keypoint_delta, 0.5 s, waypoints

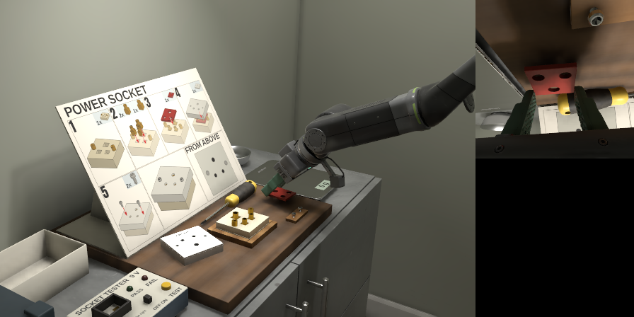R 89 493 1104, -52 77 38, -59 0 -81, 45. Camera 550, 0 36 93, 100 -1 0

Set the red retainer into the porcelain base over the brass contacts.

R453461426489500488505500501
